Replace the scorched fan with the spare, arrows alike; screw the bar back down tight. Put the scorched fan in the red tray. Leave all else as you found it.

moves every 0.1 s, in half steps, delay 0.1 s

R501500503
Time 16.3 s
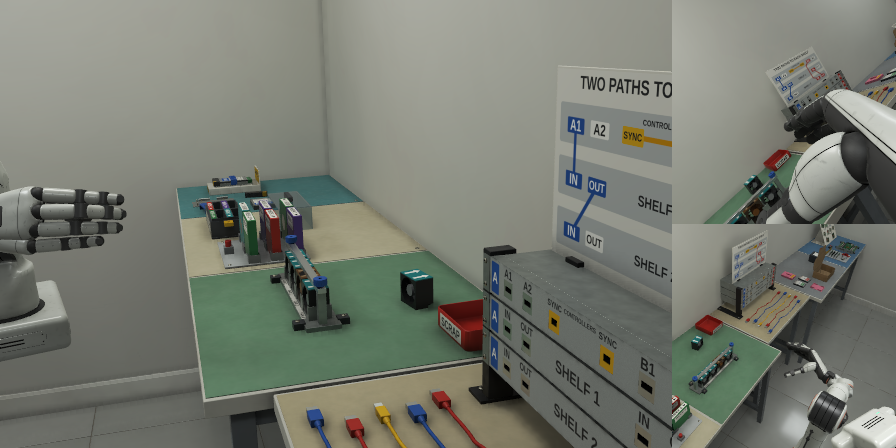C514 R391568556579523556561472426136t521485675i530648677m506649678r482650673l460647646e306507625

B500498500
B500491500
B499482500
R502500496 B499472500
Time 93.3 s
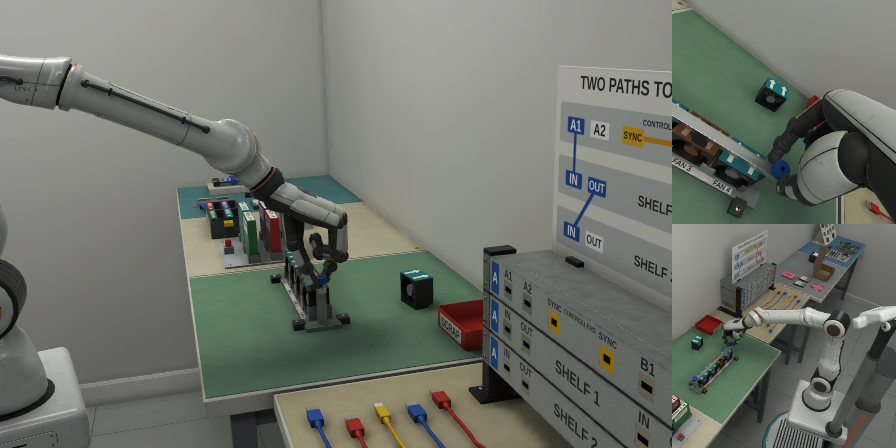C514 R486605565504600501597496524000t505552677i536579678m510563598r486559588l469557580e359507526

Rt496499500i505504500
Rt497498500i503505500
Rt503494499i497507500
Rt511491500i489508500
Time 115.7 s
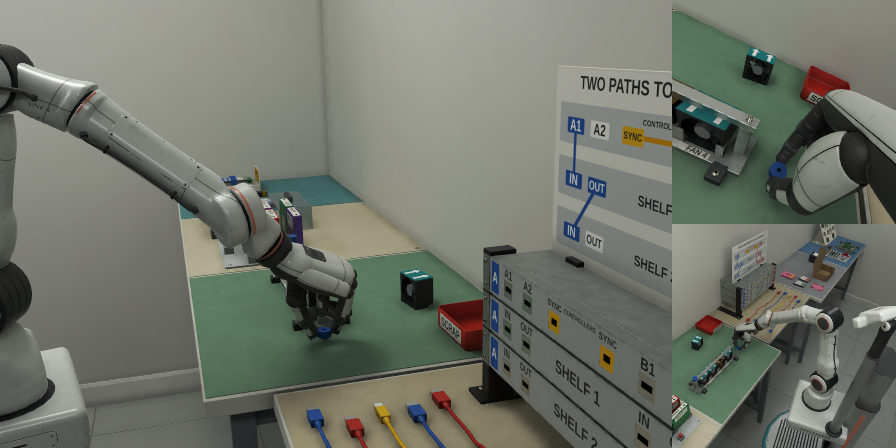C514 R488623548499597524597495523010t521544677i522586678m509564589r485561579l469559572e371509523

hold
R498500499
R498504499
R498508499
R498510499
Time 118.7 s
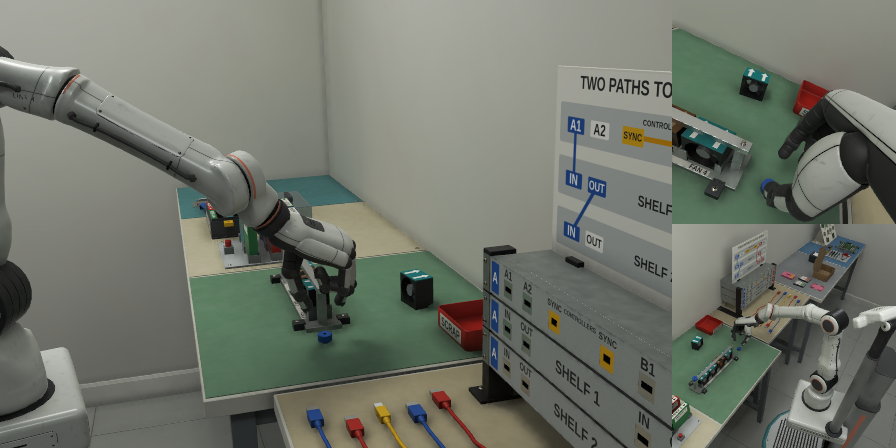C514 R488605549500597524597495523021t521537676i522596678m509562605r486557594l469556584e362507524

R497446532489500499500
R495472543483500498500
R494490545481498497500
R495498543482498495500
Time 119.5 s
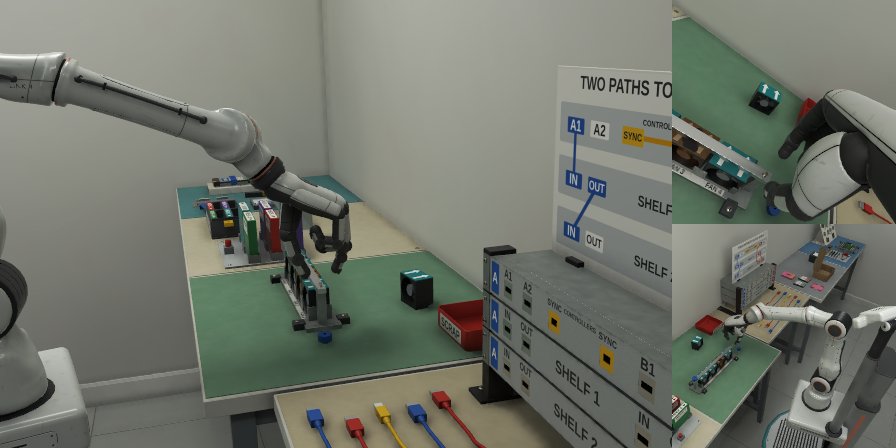C514 R487601564504600501597496524021t521537676i522596678m509562605r486557594l470555584e359507525

R497542501
R498534499
R498518499
hold
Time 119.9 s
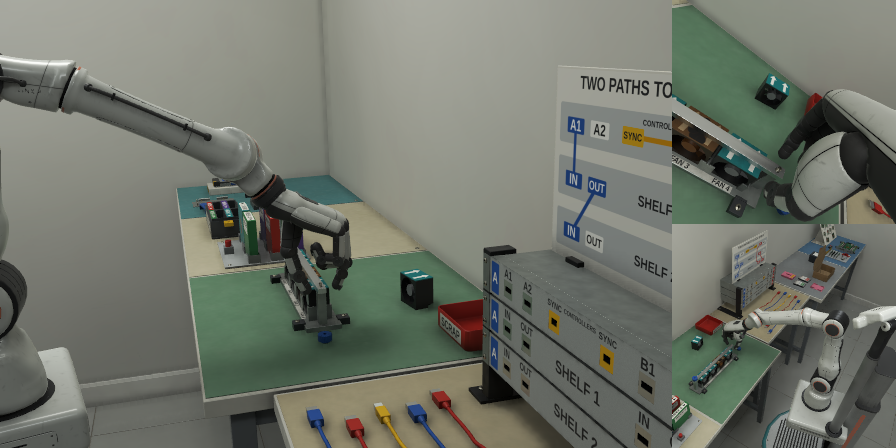C514 R487608564504600501597496524021t521537676i522596678m509562605r486557594l470555584e361507526

R498498499
Rt500503500i500497500
Rt500504500i500495500
Rt500504500i500495500
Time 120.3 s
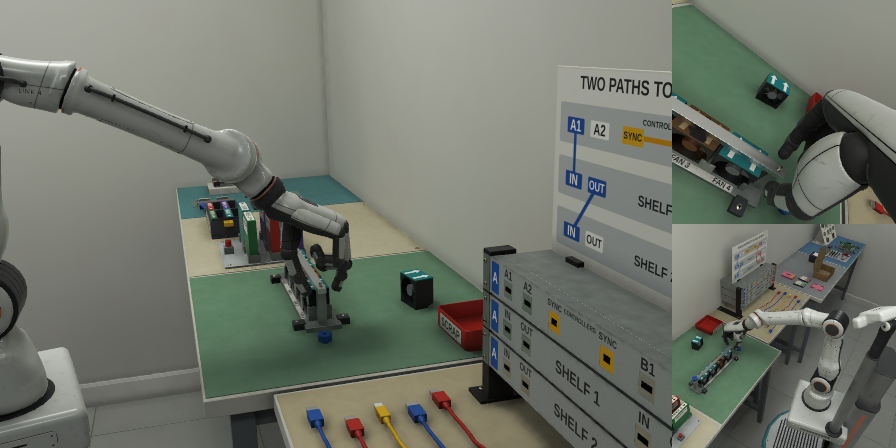C514 R487608564505600501597495524017t522539676i522594678m509562605r486557594l470555584e361507526

Rt500504500i500495500
Rt500504500i500495500
Rt500504500i500494500
Rt499504500i500494500
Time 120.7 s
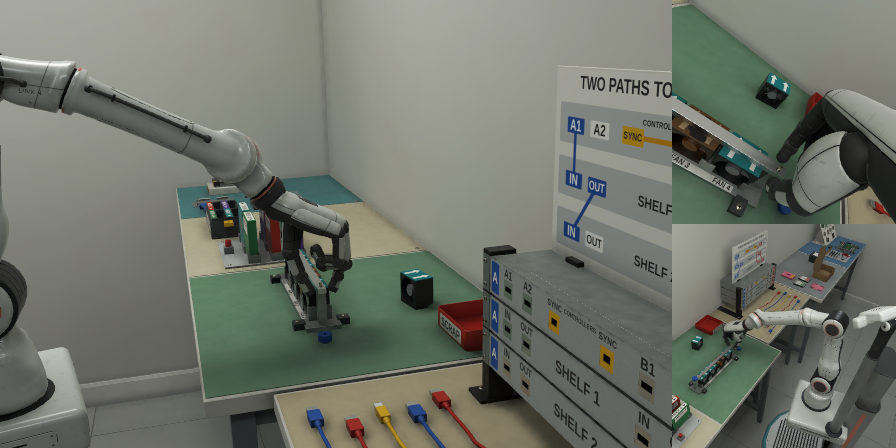C514 R487608564505600501597495524009t522544676i522587678m509562605r486557594l470555584e361507526

Rt500504500i501494500
Rt500504500i501494500
Rt500504500i501494500
Rt500503499i500496498
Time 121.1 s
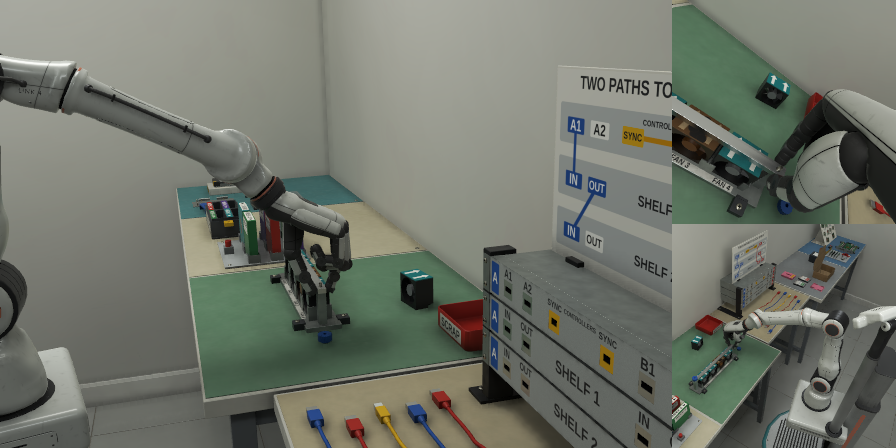C514 R487608564505600501597495524003t521548677i523582679m509562605r486557594l470555584e361507526

Rt501508497i501491496m500500496r500500497l501501497
Rt501514495i502486494m500499495r500500496l501501496
Rt501515495m500500495r500500496
Rt501514496m500500495r500500496l501501496
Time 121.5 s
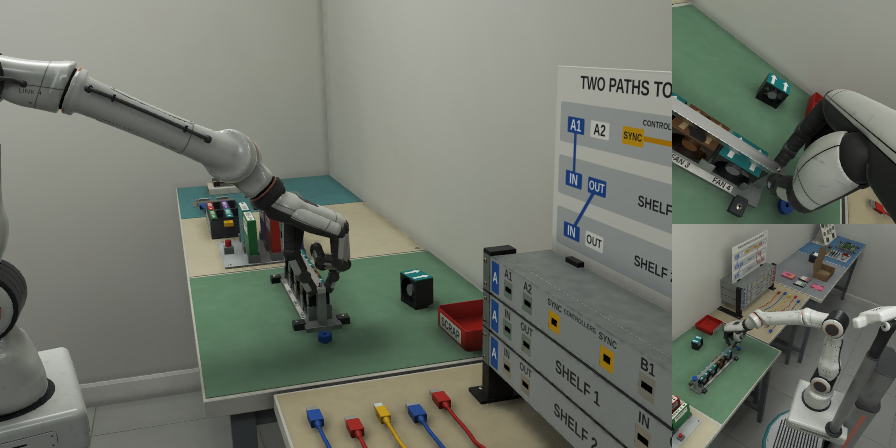C514 R487608564505600501597495524001t522549676i523580678m509562601r486557590l470556581e361507526

Rm500500496r500500496
Rm500500496r500501496l500501497
Rm500500496r500501496l500501497
hold
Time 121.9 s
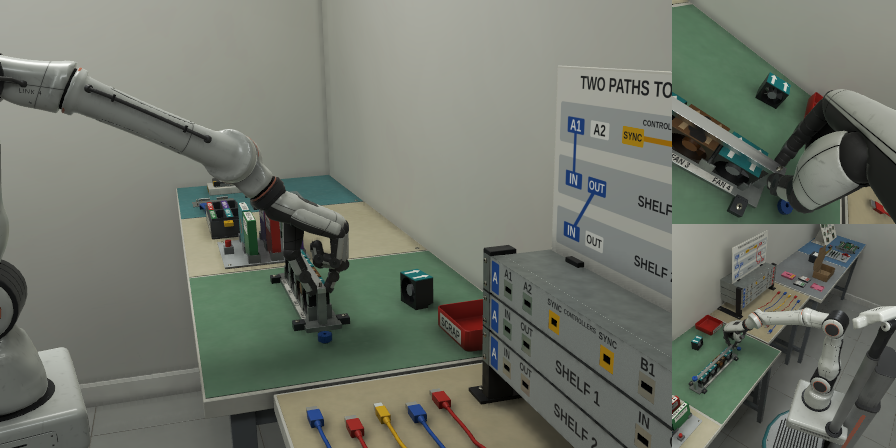C514 R487608564505600501597495524002t521549676i523580678m509562595r486558585l470558576e361507526

R498496499m500500496r500501496l500501497
R498482499
R498470499m500501496r500501497l500501498
R494466499
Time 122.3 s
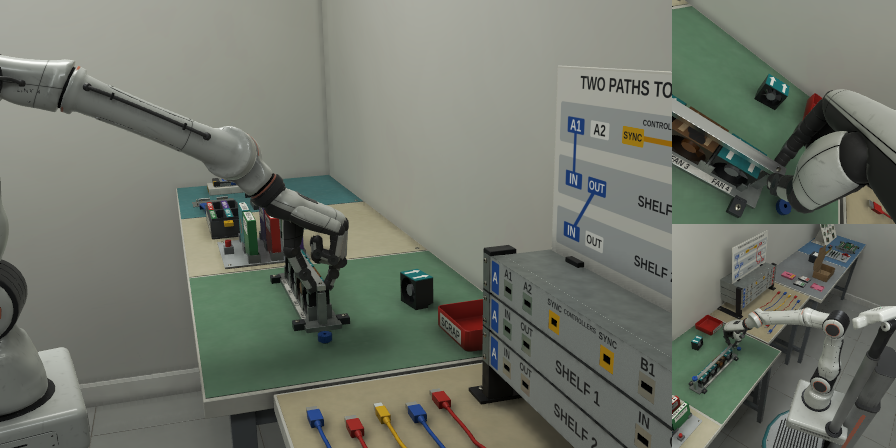C514 R487605564505600501597495524002t521549676i523580678m510563591r486559581l469559573e359507526

R485472499500504500500m500501498r499502498
R469484495502512501500
R455494492499518502500
R447502492499520502500
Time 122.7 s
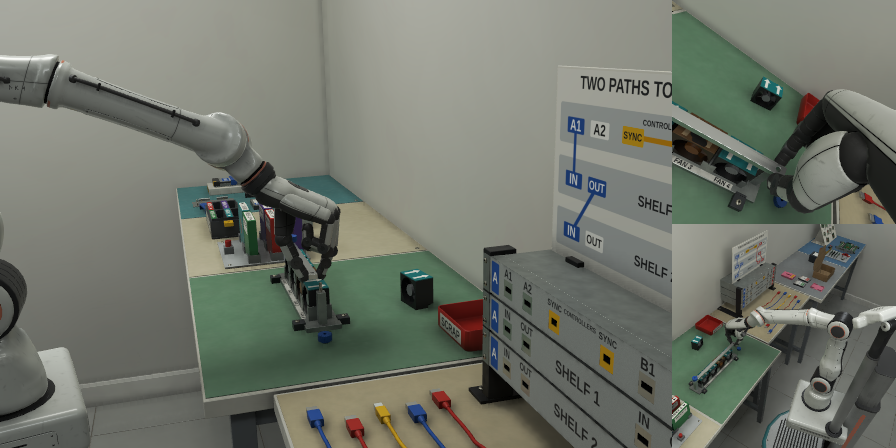C514 R481602563504600501599496516002t521549676i523580678m510564589r486560580l469559573e352507524

R446504494500518500500
R444508495499520502500
R443510497499520502500
R442514499499520502500
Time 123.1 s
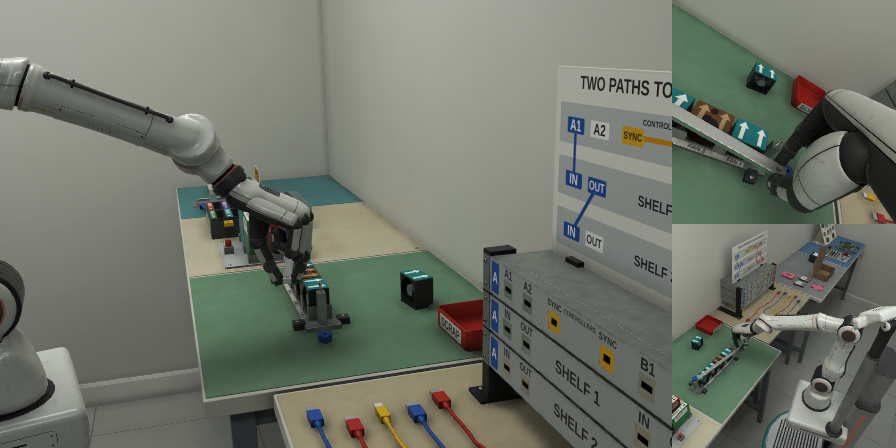C514 R469603562505600500600495501002t521549676i523580678m510564589r486560580l469559573e342507520

R440516502499522502500
R441518505499522502500
R445522505499520502500
R461524504499514502500
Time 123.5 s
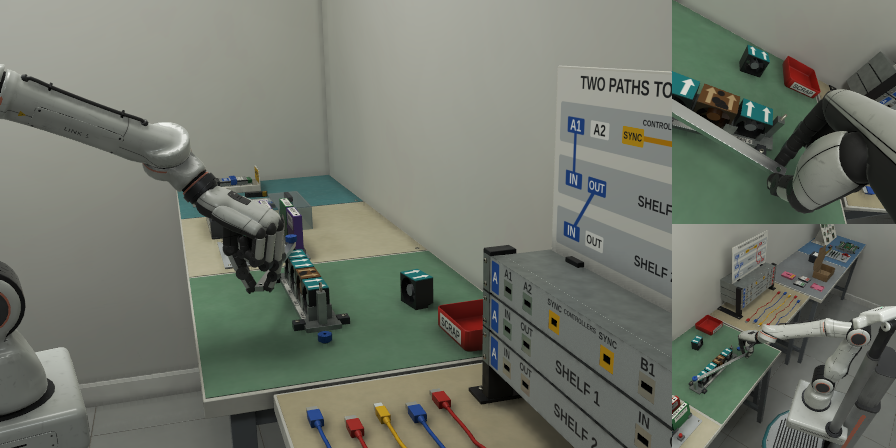C514 R457607563506600500599494485002t521549676i523580678m510564589r486560580l469559573e336508515

R478520504499508502500
R492510502
hold
R500500500
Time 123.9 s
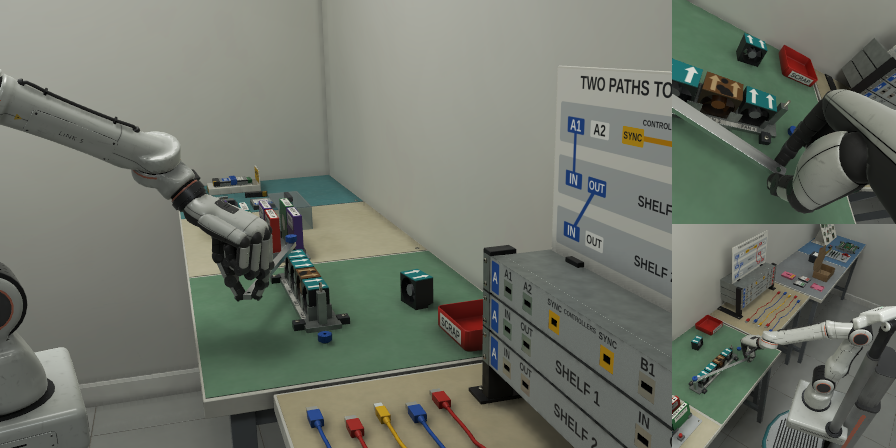C514 R454610563505600499598495481002t521549676i523580678m510564589r486560580l469559573e336508514

hold
Rt501510497i501491497
Rt500503499i500497499
Rt500499500i500501500
Rt500499500i500501500
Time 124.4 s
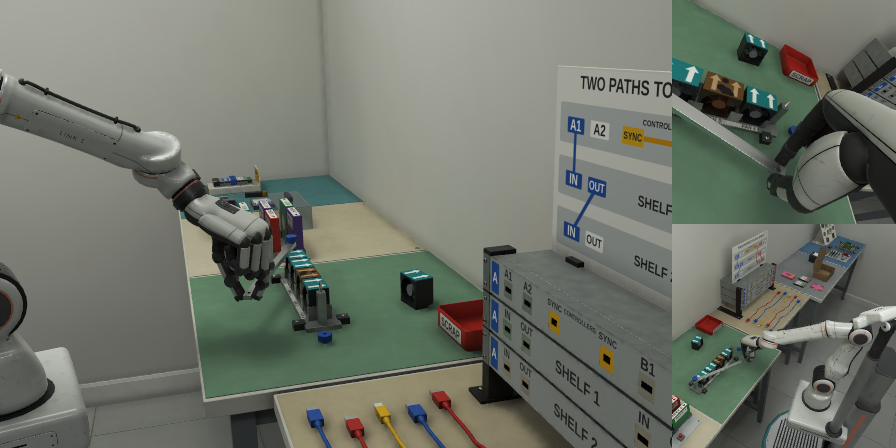C514 R454610563505600499598495481004t521547676i523582678m510564589r486560580l469559573e336508514

Rt500498500i500502500
Rt500498500i500502500
Rt500494500i499508500m500500503r500499502l500499502
Rt500494500i499508500m500497506r500499505l501497504
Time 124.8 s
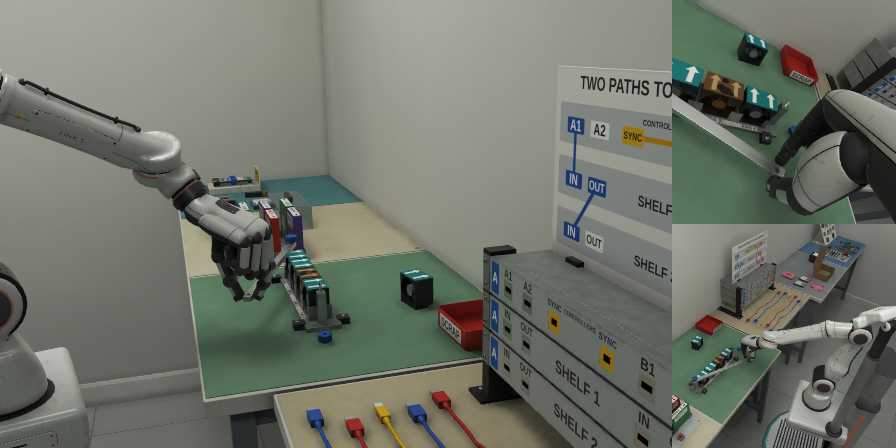C514 R454610563505600499598495482009t521544676i523585678m510564590r486560580l469559573e336508514

Rt500497500m499498510r500499505l502496506
Ri499503500m499499505r500498509l501498507
R500496500t500498500i499504500m500500503
R500478500t500492500i499508500m500500503r500499506l500501504
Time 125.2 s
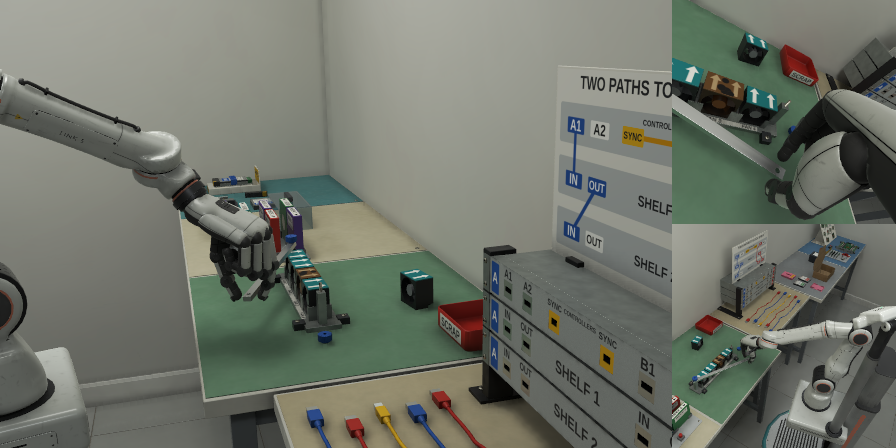C514 R454610563505600499598495482016t521540676i522593678m509561598r486557590l469556581e336508514

R504460505t500487500i500513500l501500503
R516446517499498502500t500489500m500500503r500500502
R531446535499492502500i500506500m500500503
R548466555500480500500m500501504r500500501l500500501
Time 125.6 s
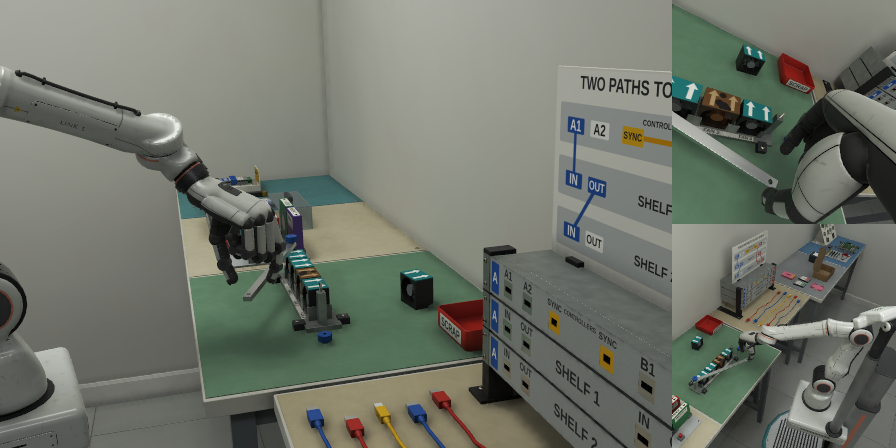C514 R457599567504600499599495484035t521528676i521605678m509561602r486557593l470555584e338508515

R559492568502470501500
R562504571502468501500
R564502571501466498500
R562502567502468496500
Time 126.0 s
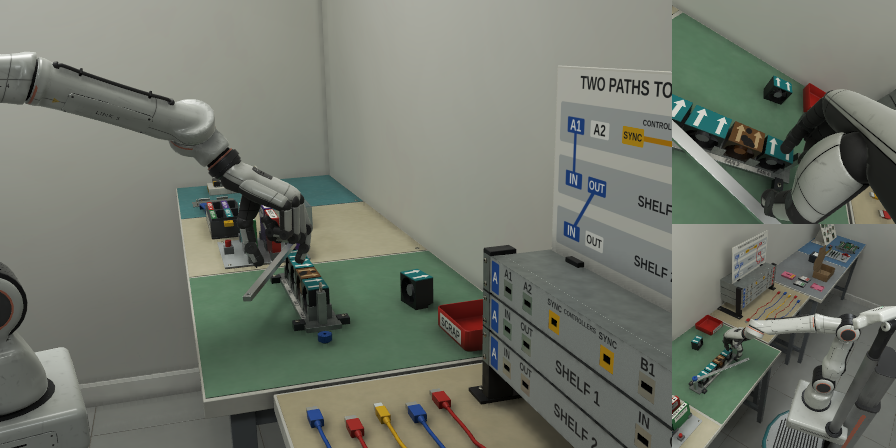C514 R470599583503600499600497508036t521527676i521606678m509562605r486557594l469555585e352507524

R554504560504472497500
R538512543504480497500
R522518523504488497500
R509512509
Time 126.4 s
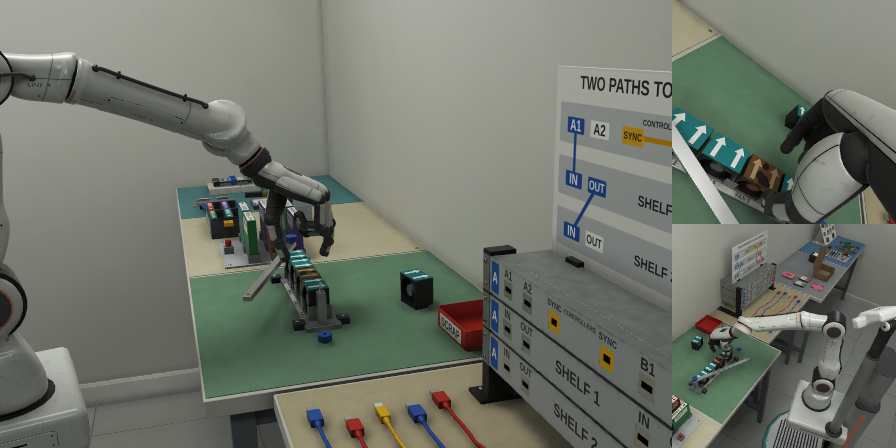C514 R479601593504600500597497524036t521527676i521606678m509562605r486557594l469555585e362507530

hold
R497498496503500499500
hold
hold
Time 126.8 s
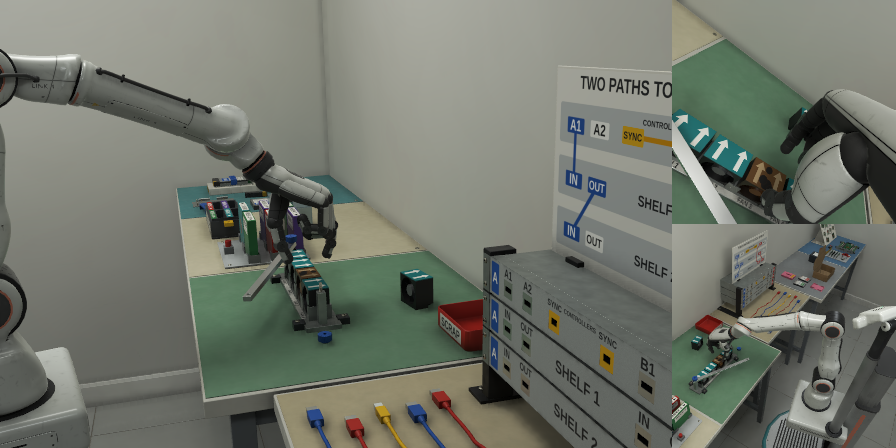C514 R480602593504600501597496524036t521527676i521606678m509562605r486557594l469555585e362507530

hold
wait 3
R499514497
R499530497
R499538497
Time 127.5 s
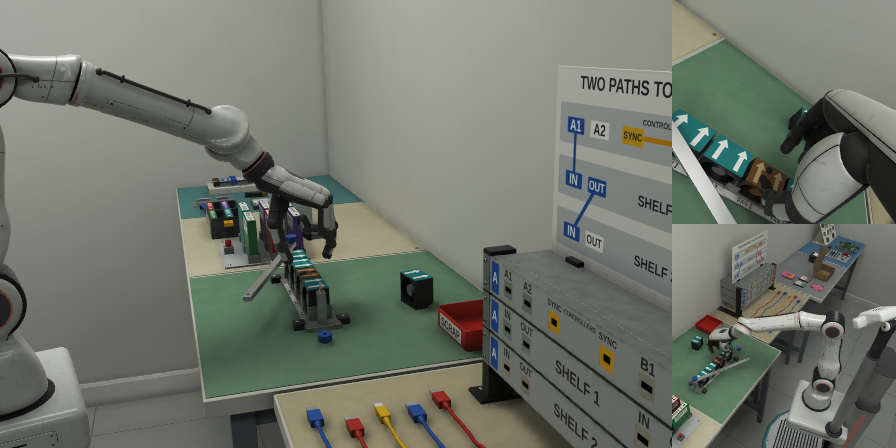C514 R480604593504600501597496524036t521527676i521606678m509562605r486557594l469555585e363507530

R501534498
R498532499
R498526499
R498514499
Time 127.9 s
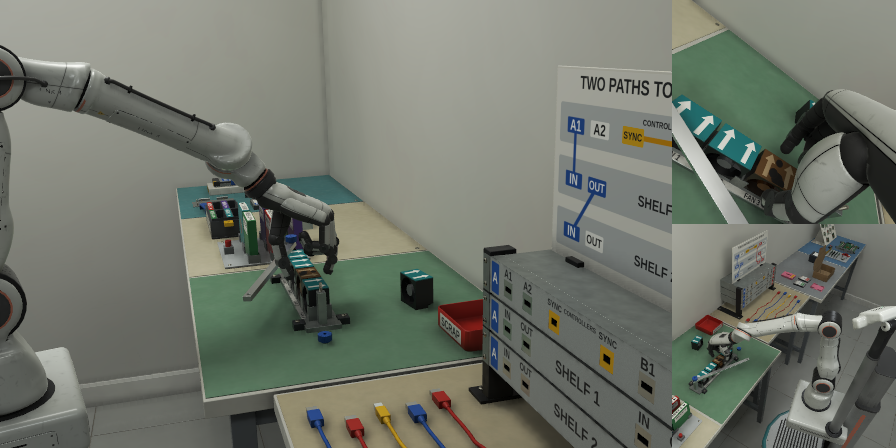C514 R480612593504600501597496524036t521527676i521606678m509562605r486557594l469555585e365508532

hold
hold
Rt501503500i500497500
Rt501505500i500495500
Ri500495500
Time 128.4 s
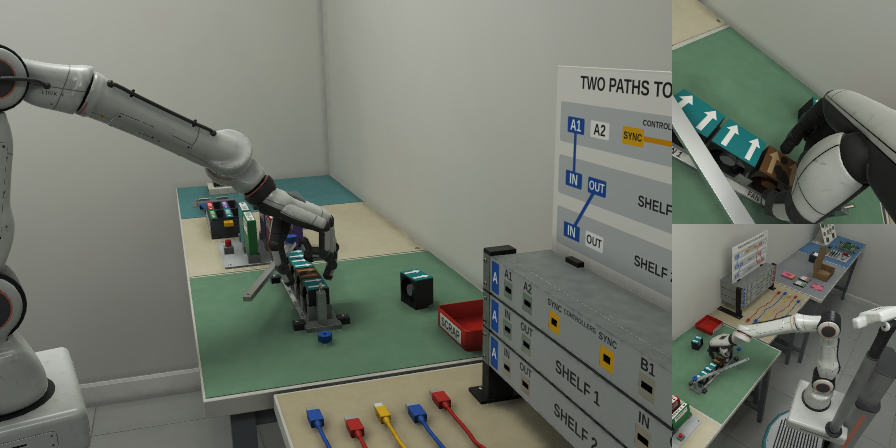C514 R480613593504600501597496524034t521528676i521605678m509562605r486557594l469555585e365508532

Rt500504500i500495500
Rt500503500i500495500
Rt500503500i500495500
Rt500503500i500495500
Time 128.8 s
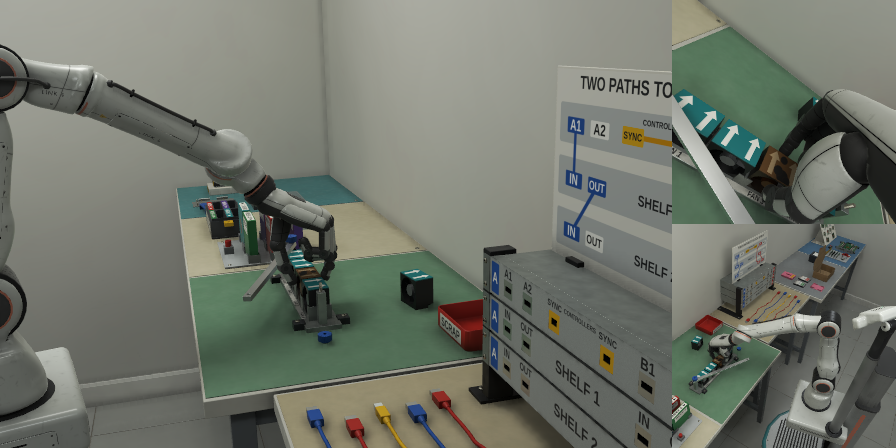C514 R480613593504600501597496524026t522533676i522598678m509562605r486557594l469555585e365508532

Rt500503500i500495500
Rt500503500i500495500
Rt500499500i500499500
Rt500508499i501491498m500500499r500500498l501500499
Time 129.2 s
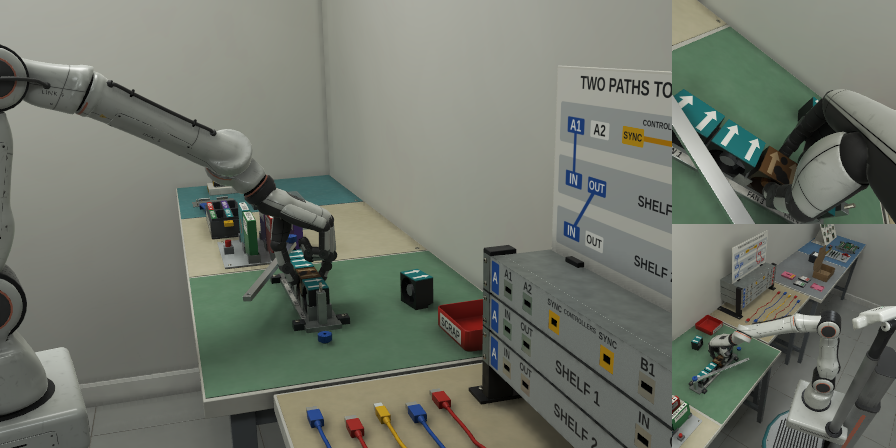C514 R480613593504600501597496524021t522536676i522594678m509562605r486557594l470555584e365508532

Rt501517496i502483495m500499495r500500496l501501496
Rt502525493i503476492r500500496
Rm500500495r500500496l501501496
Rt502524494i504476493m500500495r500500496l501501497
Rr500501496l501501497
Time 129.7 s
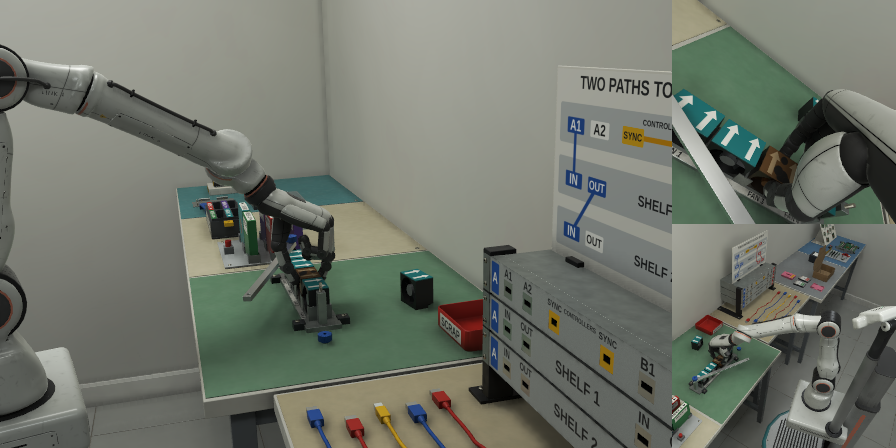C514 R480613593504600501597496524018t522537676i522592678m509562598r486557588l470557579e365508532

Rm500500496r500501496l500501497
R499494497m500500496r500501496l500501497
R499476497
R499452497m500501496r500501496l500501497
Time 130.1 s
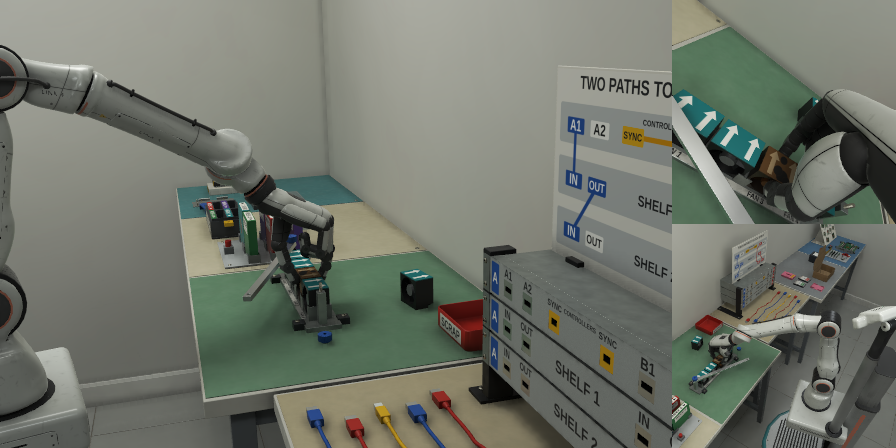C514 R480611593504600501597496524018t522538676i523592678m509562593r486558583l470558575e365508531

R501424498
R510412494
R541434474m500502498r499502498l500500499
R575464456
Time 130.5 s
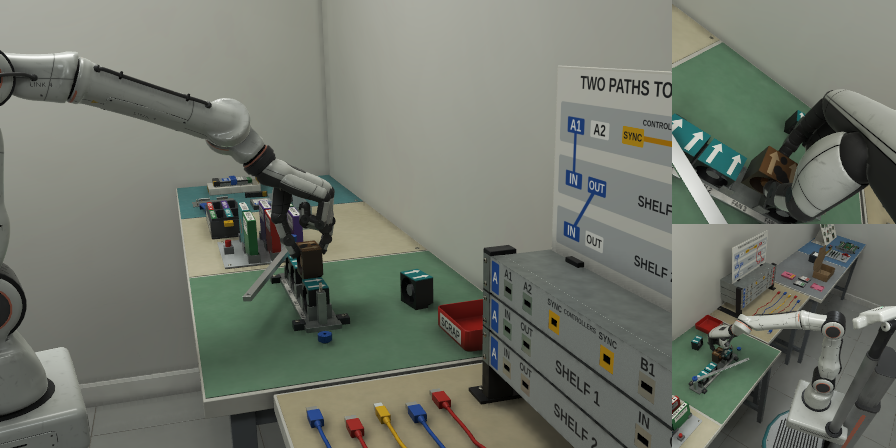C514 R483595591505600501597495524019t522537676i523592678m509563590r486559580l469559573e362507529

R594488446
R598496443
R599498442
R598498443
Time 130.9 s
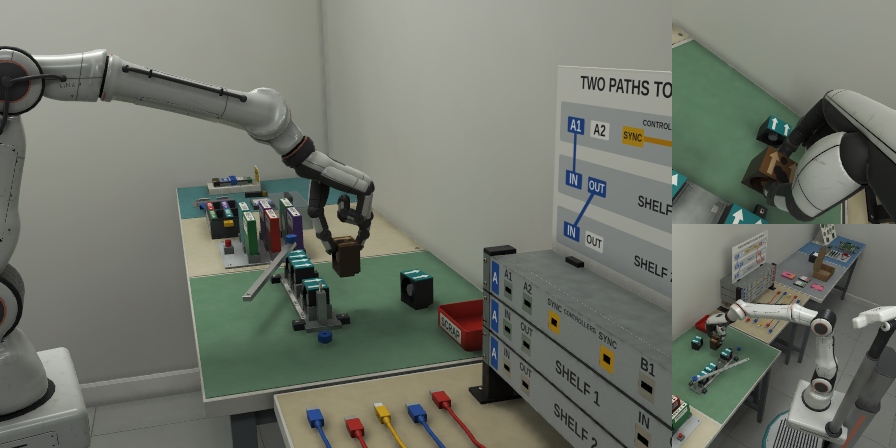C514 R505594579503600501597497525020t522538676i523592678m509564589r486560579l469559572e377511532

R594500443
R596500442
R595498444
R595498444
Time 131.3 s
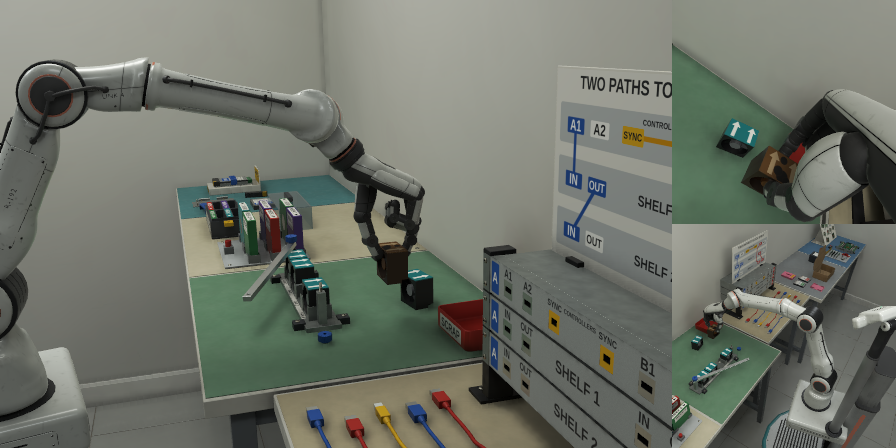C514 R526594568502600501597497525020t522537676i523592678m509564589r486560579l469559572e393517532

R596500442
R595504444500500496500
R592516447
R583530451
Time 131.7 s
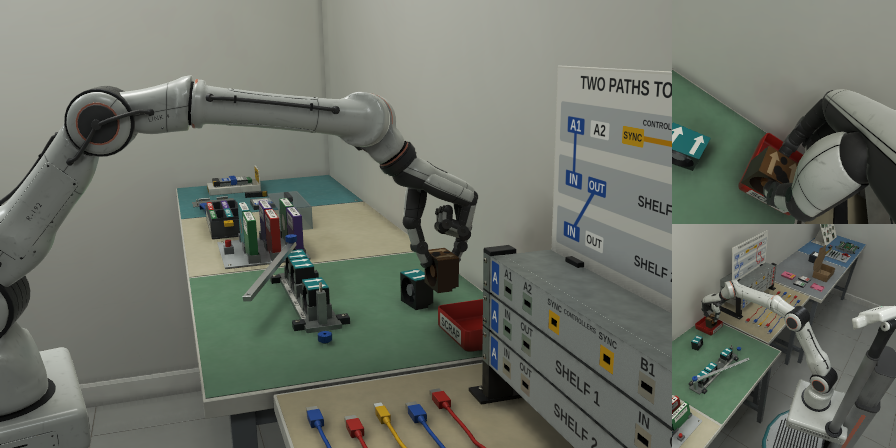C514 R547596556503600501597497525020t522538676i523592678m509564589r486560579l469559572e411530530

R564536461
R542532477
R519516490
hold
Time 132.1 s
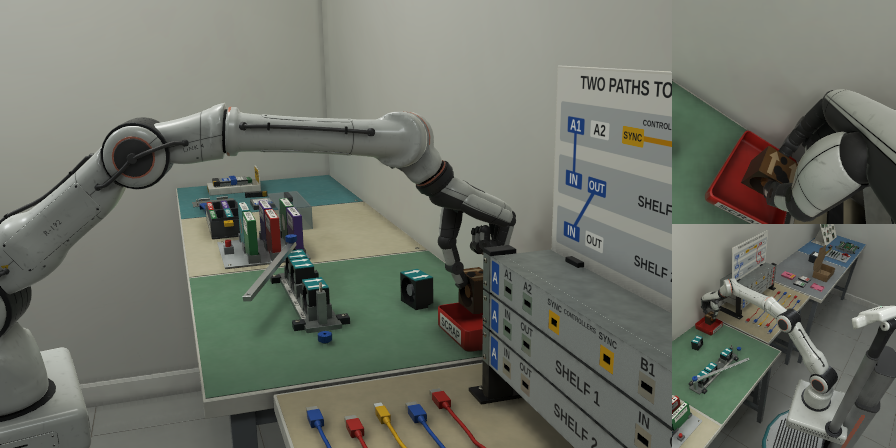C514 R557603550503600501597496525020t522538676i523592678m509565589r486560579l469559572e421540528

hold
Rt503524493r500501500
hold
hold
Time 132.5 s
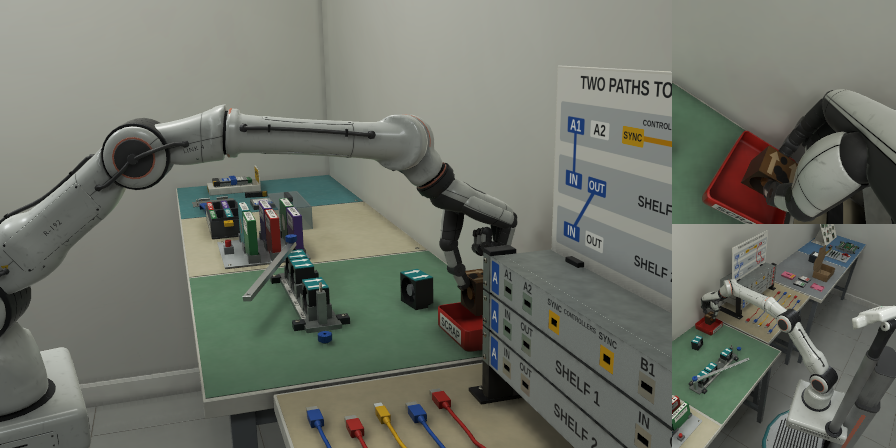C514 R557602550504600501597496525020t522538676i523592678m509565589r486561580l469559572e420539528

hold
R496496503
hold
hold
R498498499
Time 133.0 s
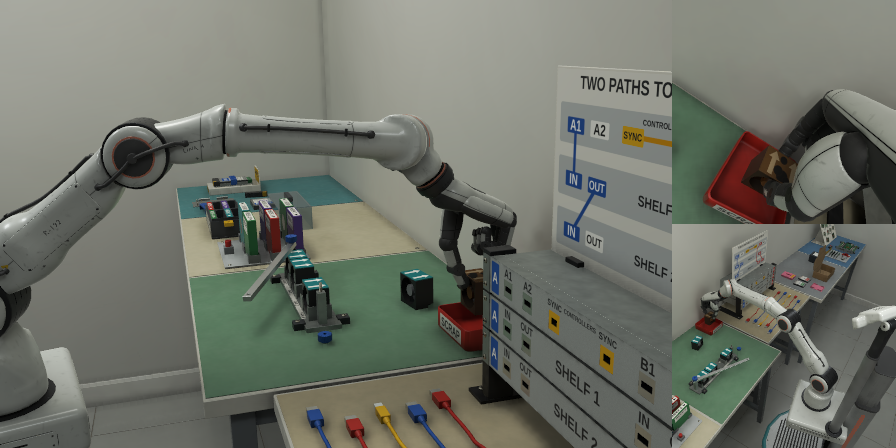C514 R557602550504600501597495525020t522538676i523592678m509565589r486561580l469559572e420539528

hold
R498510499
R497530501
R497544501
R497546501
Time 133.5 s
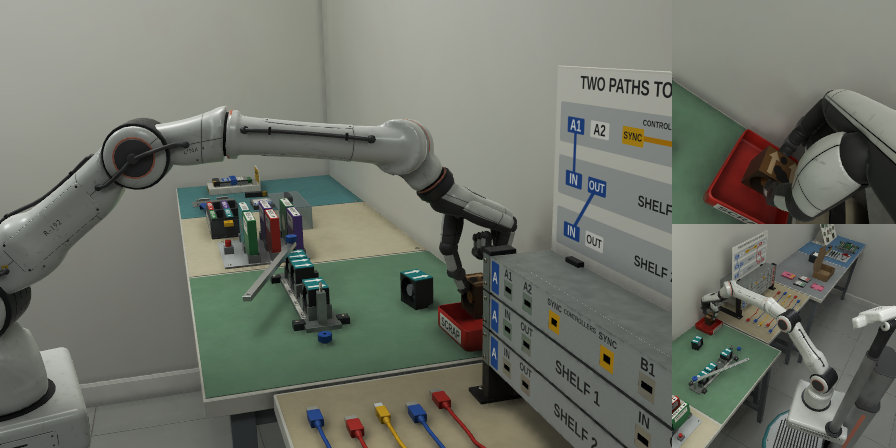C514 R557607550504600501597496525020t522538676i523592678m509565589r486561580l469559572e421539528

R498532499
R498512499
hold
hold
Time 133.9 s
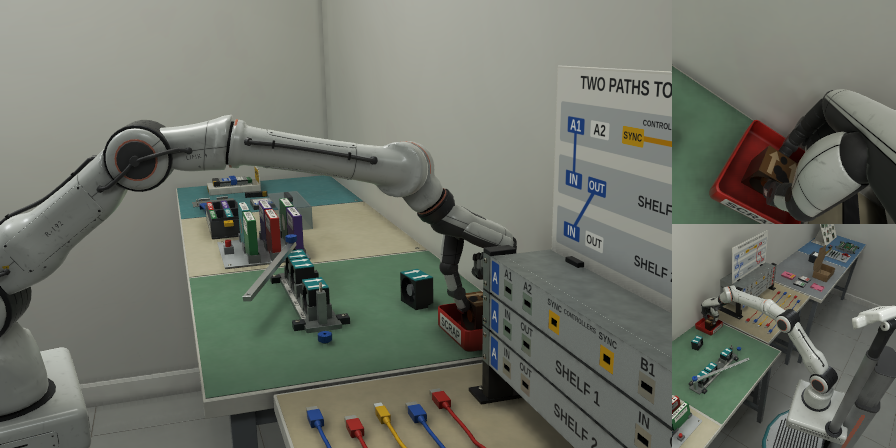C514 R557613550504600501597496525020t522538676i523592678m509565589r486561580l469559572e421540528

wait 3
R497500501
R497504501
R497508501
R498508499
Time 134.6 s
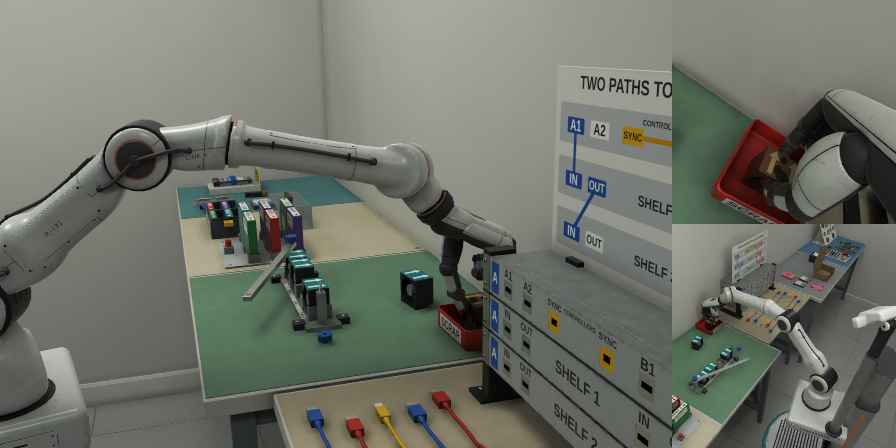C514 R557614550504600501597496525020t522538676i523593678m509565589r486561580l469559572e421540529

R498496499
hold
hold
hold
